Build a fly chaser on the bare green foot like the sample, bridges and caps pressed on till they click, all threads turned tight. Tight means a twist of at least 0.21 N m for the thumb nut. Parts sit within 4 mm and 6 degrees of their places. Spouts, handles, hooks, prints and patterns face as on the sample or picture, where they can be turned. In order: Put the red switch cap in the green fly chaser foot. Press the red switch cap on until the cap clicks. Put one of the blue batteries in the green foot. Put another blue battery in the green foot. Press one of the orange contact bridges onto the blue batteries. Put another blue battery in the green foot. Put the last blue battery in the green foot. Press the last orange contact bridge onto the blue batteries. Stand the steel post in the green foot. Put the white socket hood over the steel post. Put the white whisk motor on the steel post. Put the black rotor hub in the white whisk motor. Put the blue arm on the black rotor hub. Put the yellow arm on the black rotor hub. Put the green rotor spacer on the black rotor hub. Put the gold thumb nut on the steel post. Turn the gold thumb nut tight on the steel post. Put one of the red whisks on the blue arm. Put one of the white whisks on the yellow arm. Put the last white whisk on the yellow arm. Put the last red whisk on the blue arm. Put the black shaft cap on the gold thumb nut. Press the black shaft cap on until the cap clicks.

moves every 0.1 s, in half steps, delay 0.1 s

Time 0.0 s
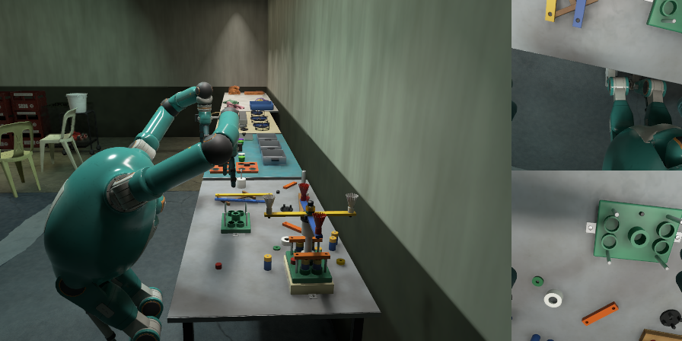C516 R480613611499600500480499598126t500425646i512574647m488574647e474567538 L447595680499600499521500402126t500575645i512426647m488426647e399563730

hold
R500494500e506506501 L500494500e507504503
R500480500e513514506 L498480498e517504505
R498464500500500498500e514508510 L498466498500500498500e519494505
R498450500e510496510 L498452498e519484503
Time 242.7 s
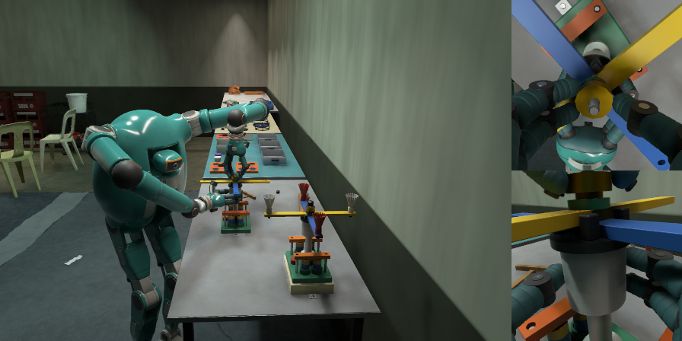C516 R482637631567500574574501433042t500468645i512528647m488528646e402590546 L483617634498600498579500439025t500521644i512479646m488479646e508561706

Rt500513497 Lt500499501i500502501m500504500
Lt500498501i500503501
L500500502500502500500m500499500
Lt500502501i500504500m500499500
Li500505500
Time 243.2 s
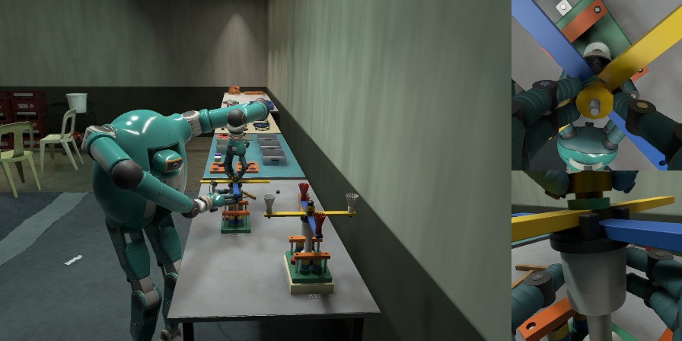C516 R482637631567500574574501433042t500468645i512528647m488528646e402590546 L483617634498600498579500438024t500521645i512481647m488479647e508561706

Lt500494498i500505498m500506498
L502500500500506500500t500481493i500513495m500515495
L502500498500538500500t500480492i500513494m500515495
L500500498498574498500t500480491i500515494m500516494
L498500500498592498500t500478490i500518493m500519493
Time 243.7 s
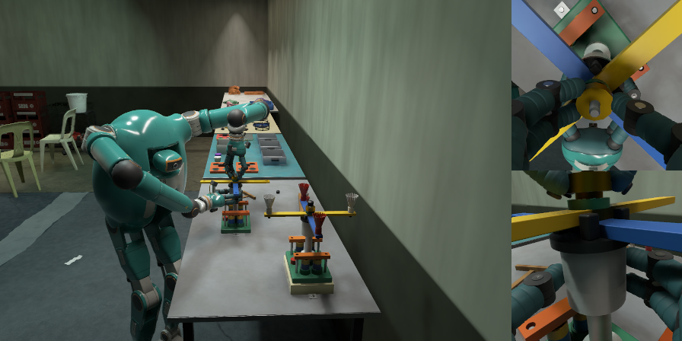C516 R482637631567500574574501433042t500468645i512528647m488528646e402590546 L483617634498600499571501429020t500519645i512483646m488481646e508562706

L498498500499596496500t500474487i500520491m500522491
L500498498499596496500t500471485i500523490m500524490e502504498
L500498498498590498500t500468482i500525488m500527488
L500498500498558500500t500467480i500526487m500528487
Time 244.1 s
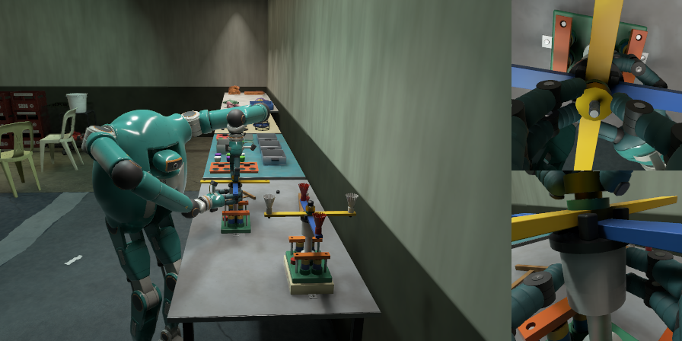C516 R482637631567500574574501433042t500468645i512528647m488528646e402590546 L483617634499600499508499400019t500518645i512484646m488481646e508564705

hold
Lt500467481
hold
hold
hold
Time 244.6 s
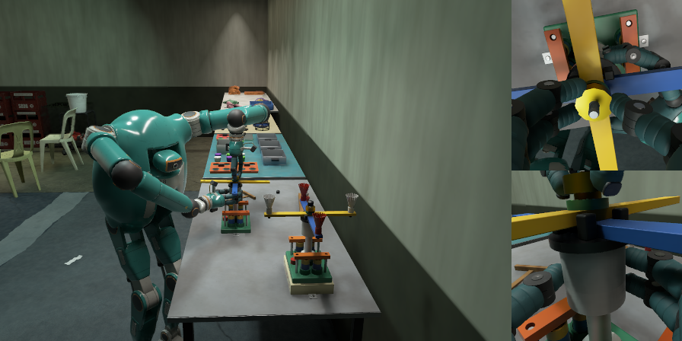C516 R482637631568500574574500432042t500468645i512528646m488527646e402590546 L483617634498600498484498401018t500518644i512484646m488481646e508565705

L498500500
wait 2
L500500500500530498500
L500500500500560498500
L498500500500570498500
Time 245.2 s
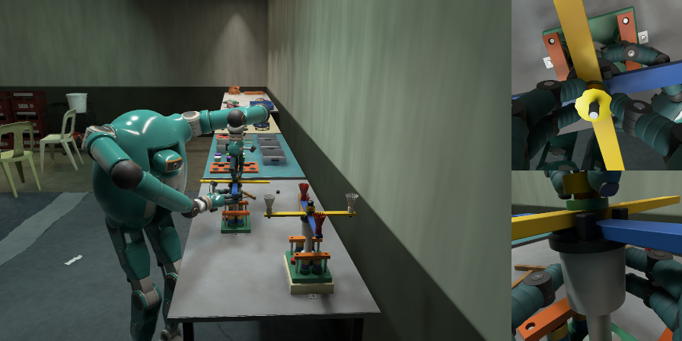C516 R482637631568500574574500432042t500468645i512527646m488527646e402590546 L483617634498600498469498405018t500518644i512484646m488481646e508565705

L498500500498566498500
L500500500498542498500
L500500500500516500500
Rm500493499
